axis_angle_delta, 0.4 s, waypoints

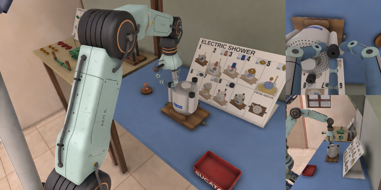R 507 82 172, 0 0 -100, 59 81 0, 30, tips 0 -23 146, 20 11 146, -20 12 146. Camera -94 -310 658, 58 55 -60, 62 -77 -11

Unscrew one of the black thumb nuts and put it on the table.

position: 0.0 0.0 0.0; rotation: 0.00 0.00 -1.00 50.5; gripper: 3.5; thumb: 0.0 -0.2 0.1; index: 0.2 0.1 0.1; middle: -0.1 0.1 0.1
